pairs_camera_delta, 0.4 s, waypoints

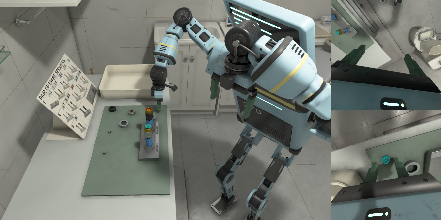R -34 -24 1386, 0 76 65, -2 65 -76, 45. L 190 -18 741, 0 77 64, 66 48 -58, 110. Base. Camera 912, 0 -77 -64

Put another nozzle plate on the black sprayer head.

R: position x=+1 y=+9 z=+8 rotation rx=-0.3 ry=-0.1 rz=-0.6 | L: position x=+0 y=+0 z=+0 | base forward=+0 left=+0 turn_left=+0.0
